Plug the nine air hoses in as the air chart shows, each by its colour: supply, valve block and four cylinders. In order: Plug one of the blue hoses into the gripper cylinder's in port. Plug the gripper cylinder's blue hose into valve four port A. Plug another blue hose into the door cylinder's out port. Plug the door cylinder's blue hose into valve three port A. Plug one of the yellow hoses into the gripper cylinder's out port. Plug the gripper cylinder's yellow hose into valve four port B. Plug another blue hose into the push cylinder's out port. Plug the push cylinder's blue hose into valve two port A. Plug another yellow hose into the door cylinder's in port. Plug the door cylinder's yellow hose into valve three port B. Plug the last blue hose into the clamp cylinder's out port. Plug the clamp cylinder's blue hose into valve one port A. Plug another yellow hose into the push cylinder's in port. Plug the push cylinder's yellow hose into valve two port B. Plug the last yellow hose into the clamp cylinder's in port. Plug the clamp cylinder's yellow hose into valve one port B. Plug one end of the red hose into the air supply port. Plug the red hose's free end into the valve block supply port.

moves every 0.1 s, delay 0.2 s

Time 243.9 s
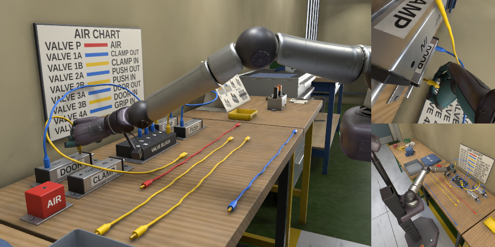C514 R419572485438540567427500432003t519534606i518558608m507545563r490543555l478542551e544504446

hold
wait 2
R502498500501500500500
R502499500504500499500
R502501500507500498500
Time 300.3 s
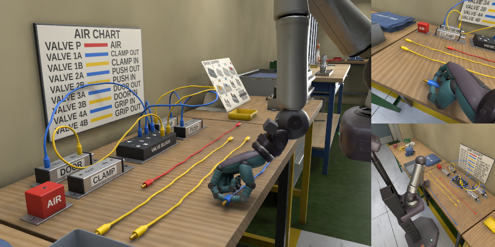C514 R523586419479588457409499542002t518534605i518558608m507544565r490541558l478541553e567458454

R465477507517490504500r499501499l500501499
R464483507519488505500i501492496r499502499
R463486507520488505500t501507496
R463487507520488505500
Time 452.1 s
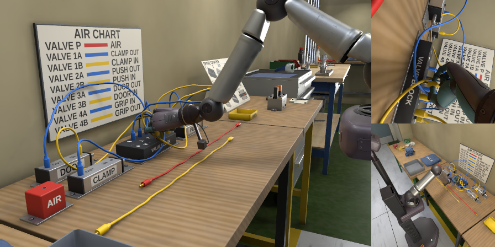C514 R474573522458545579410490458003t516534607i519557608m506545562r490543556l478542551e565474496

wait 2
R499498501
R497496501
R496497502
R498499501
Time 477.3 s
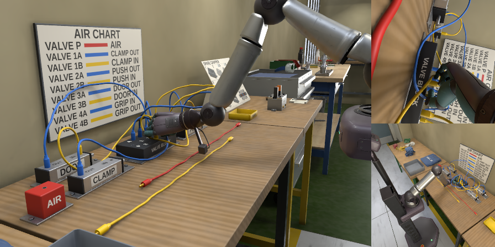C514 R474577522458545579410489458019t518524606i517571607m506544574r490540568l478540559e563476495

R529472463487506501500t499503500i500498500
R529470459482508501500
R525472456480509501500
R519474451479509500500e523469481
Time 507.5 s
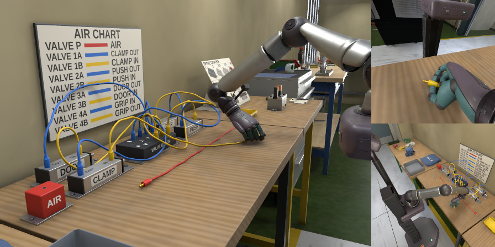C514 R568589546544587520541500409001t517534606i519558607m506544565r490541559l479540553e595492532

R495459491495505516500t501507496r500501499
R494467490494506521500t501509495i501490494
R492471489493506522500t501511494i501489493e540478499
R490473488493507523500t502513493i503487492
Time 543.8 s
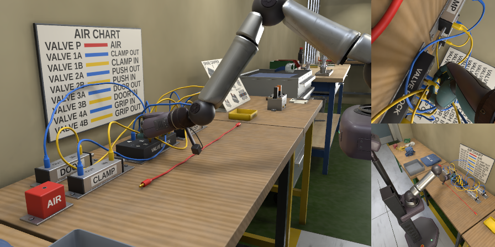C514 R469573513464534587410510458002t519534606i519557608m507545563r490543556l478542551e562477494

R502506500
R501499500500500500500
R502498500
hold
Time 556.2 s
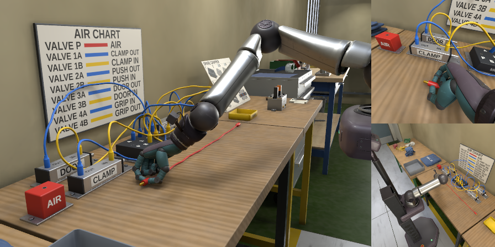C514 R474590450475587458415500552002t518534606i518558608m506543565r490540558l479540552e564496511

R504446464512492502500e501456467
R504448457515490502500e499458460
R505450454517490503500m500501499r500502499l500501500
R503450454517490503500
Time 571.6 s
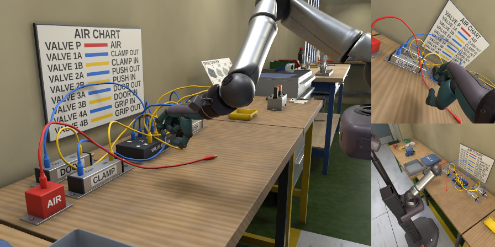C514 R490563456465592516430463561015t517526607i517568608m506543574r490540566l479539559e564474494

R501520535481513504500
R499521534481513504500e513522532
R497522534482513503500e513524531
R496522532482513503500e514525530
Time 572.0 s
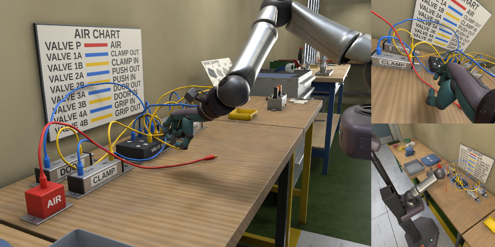C514 R491571469462592498444478580015t517526607i517568608m506543574r490540566l479539559e571480509

R497521529483512503500
R497518525486510503500
R498513519489508502500
R499508513493505501500
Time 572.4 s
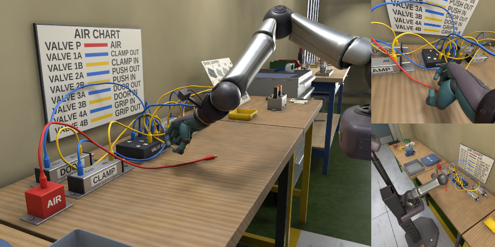C514 R490578478458590486456493589015t517526607i517568608m506543574r490540566l479539559e575486517

R500504507496503501500
hold
hold
hold
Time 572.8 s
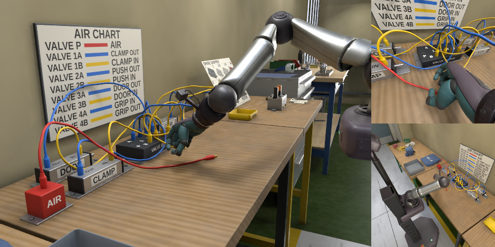C514 R489581483455587481461500592015t517526607i517568608m506543574r490540566l479539559e577490521

hold
hold
hold
R501499499
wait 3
R501506500
R501513499
R501521499
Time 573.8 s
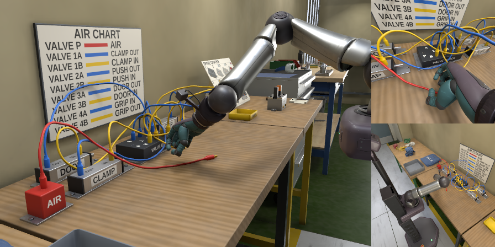C514 R489581482455587481461500592015t517526607i517568608m506543574r490540566l479539559e577490521

R501524498
R501521499
R501515500e495514501
R501507500e498509502
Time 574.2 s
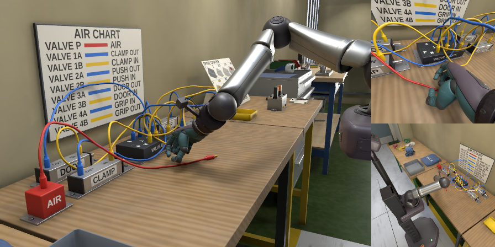C514 R489587482455587481461500592015t517526607i517568608m506543574r490540566l479539559e575494521

R501503500
hold
hold
hold
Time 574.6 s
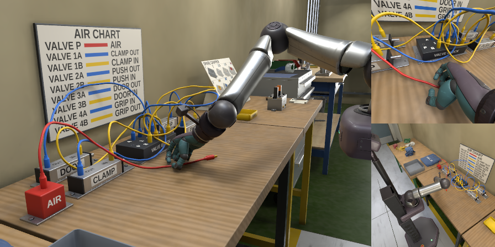C514 R489591482455587481461500592015t517526607i517568608m506543574r490540566l479539559e574498521

R502500500
R502501500
R502503500500499500500
R502503500
R502503500
R501502500
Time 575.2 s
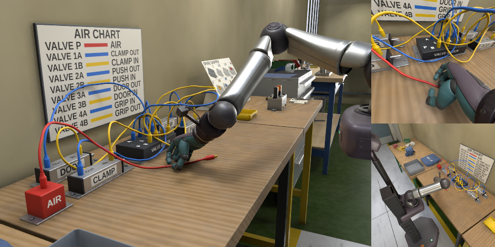C514 R489592482455587481461500592015t517526607i517568608m506543574r490540566l479539559e574498521

R501503500
R501499500
hold
hold
hold
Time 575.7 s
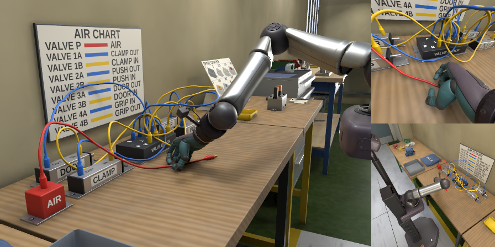C514 R489592482455587481461500592015t517526606i517568608m506543574r490540566l479539559e574499521

Ri500500499
hold
Rt500505500i500495500
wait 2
Ri500495500
Rt500501500i500495500
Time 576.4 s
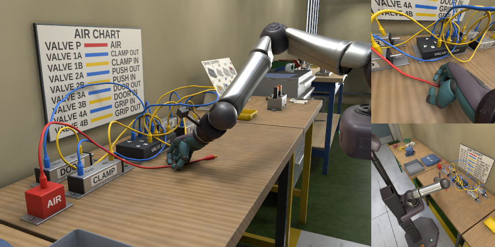C514 R489592482455587481461500592009t517530606i518564608m506543574r490540566l479539559e574498521

Rt500502500i501495500
Rt500503500i501495500
Rt500504500i501495500
Ri500495500
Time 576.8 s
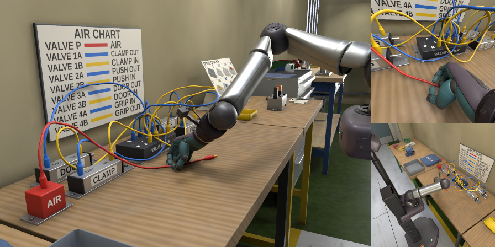C514 R489592482455587481461500592004t517532606i518558608m506543574r490540566l479539559e574498521

Rt500503500i500495500
Rt500503500i500495499
Rt500503500i501495499
Rt500504500i501495498
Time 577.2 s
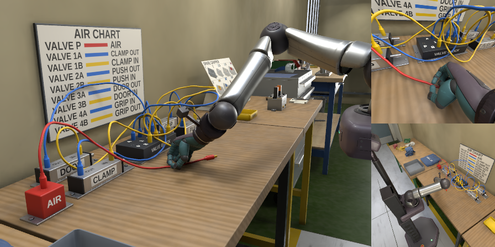C514 R489592482455587481461500592000t517536607i519553609m506543574r490540566l479539559e574498521

Rt500502498i501497497
Rt501509495i502491494m500500498r500500499l500500498
Rt502515490i503486489m500500497r500500497
Rt501515491i503486490m500500497l501500497
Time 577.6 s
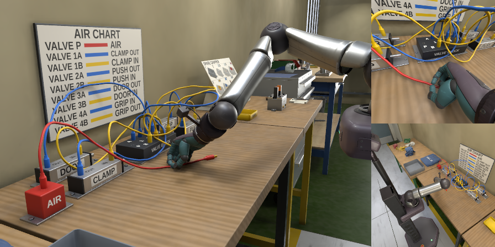C514 R489592482455587481461500592000t518536607i519552609m506543574r490540566l479539559e574498521

Rt501510495i502490494m500500497r500500497
Rt501509495i502491494m500500497r500500497l501501498
Rm500500497r500500497l501500498
Rm500500497r500500497l500500498
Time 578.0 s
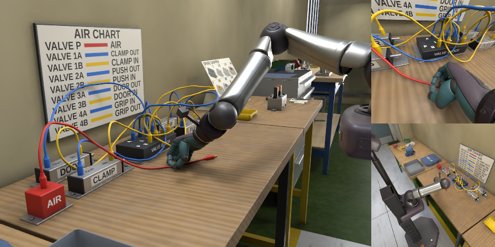C514 R489592482455587481461500592000t518536607i519552609m507544570r490540562l479539556e574498521

Rm500500497r500500497l500500498
Rm500500497l500500498
Rm500500497r499501498l500501498
R502497497
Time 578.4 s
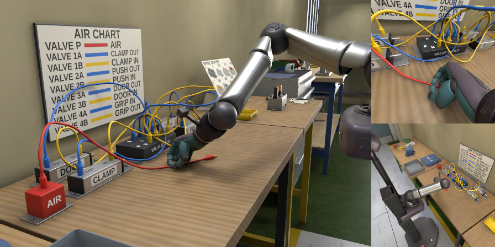C514 R489592482455587481461500592000t518536607i519552609m507544566r491540559l479540553e574498521

R504493491500498500500m500501498l500501499
R506490482500496500500r500501499l500501499
R509490472500494500500
R512492464500493500500r500502499
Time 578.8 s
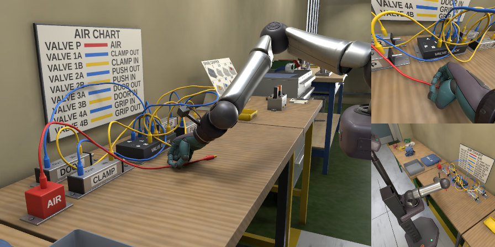C514 R490591480456587480460500591000t518536607i519552609m507544563r490541557l478541552e574498521

R513496459500493500500
R514498458500492500500e487503488
R514499457500492500500e486505488
R514500457500492500500e485506487
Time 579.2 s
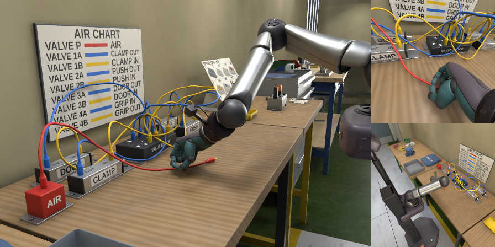C514 R493589468457587477452500588000t518536607i519552609m507545563r490543556l478542551e571495518

R514500457500492500500
R513500459500492500500
R512500463500493500500
R510503471500495500500
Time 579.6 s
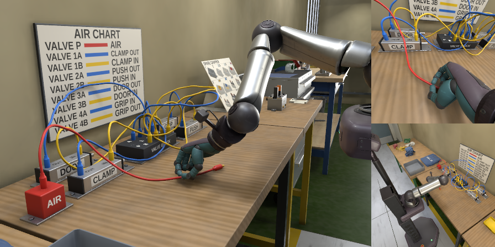C514 R498589452460588473444500583000t518536607i519552609m507545563r490543556l478542551e566497513

R507506481500497500500
R504508491
R502505497
hold
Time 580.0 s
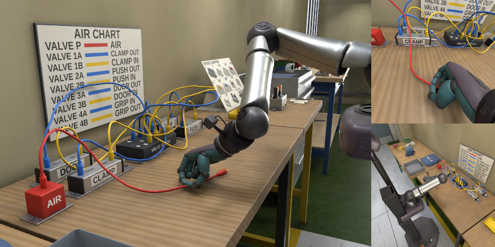C514 R501590442462588471439500579000t518536607i519552609m507545563r490543556l478542551e561499508

hold
Ri502491494
Rt500505497i501496496m500500502r500499502l500500501
Rt500498499i500506498m500499507r500497503l501498503
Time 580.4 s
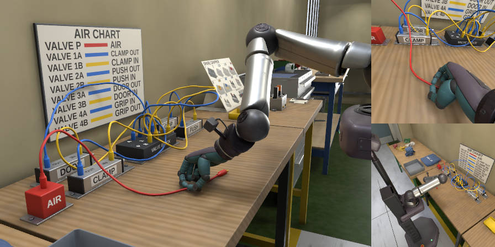C514 R501591442462588471439500579000t518536607i519552609m507545563r490543556l478542551e560500507

Rt500491501i499514499m500499506r500498508l501498507
Rt499489501i498515500m499499508r500499505l500499504
Ri498510501m499500506r500500503l500500502
Rt500497499i499503500m500500504r500500502l500500502
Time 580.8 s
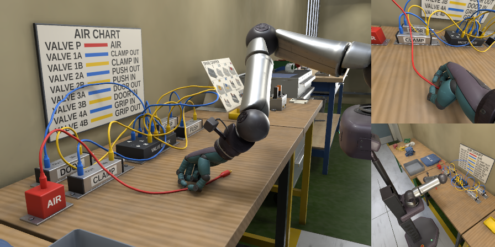C514 R501591442462588471439500579007t518531607i518562607m507544569r490540562l479539556e560500507

Rl501499503
Rr500500502l500500502
Rr500500502l500500501
R502498500
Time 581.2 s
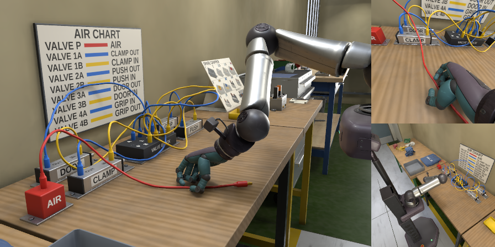C514 R501591442462588471439500579014t517526606i517568608m506543574r490540565l479539559e560500507

R502485501e505492503
R502471502500499500500e511481506
R502464504500494500500e519474512
R502468506500486500500
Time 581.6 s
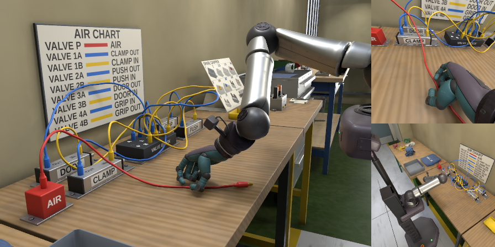C514 R501589442462588471439500579014t517526606i517568607m506543574r490540566l478539559e561499507

R501477507500480500500
R501484507500475500500
R501488506499473501500
R501489506499473500500
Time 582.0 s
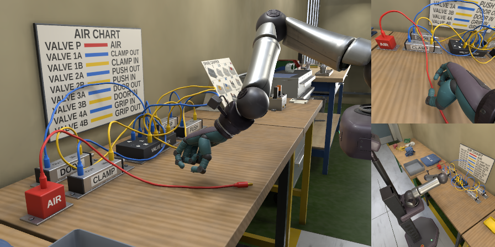C514 R501579444468588465427500568014t517526606i517568607m506543574r490540566l478539559e569490513

R501489506499473500500e528483514
R501489506500473500500
R501490506500473500500
R501491506500473500500
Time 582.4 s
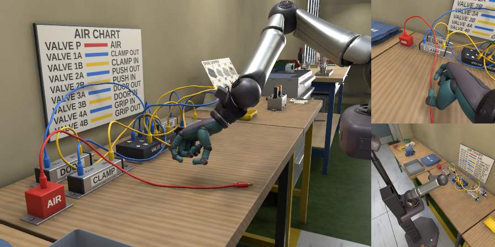C514 R502575445481588456408500540014t517526606i517568607m506543574r490540566l478539559e579483519

R501491506499473501500
R501490506499473501500
R502490506499473500500
R503490506500473500500
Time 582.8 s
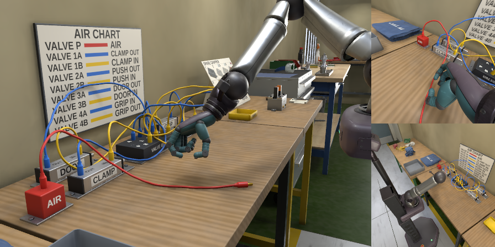C514 R502572447496588452400500508014t517526606i517568607m506543574r490540566l478539559e584472515

R504492506500472500500
R506494507500472500500
R507497507500473500500
R508499507500473499500
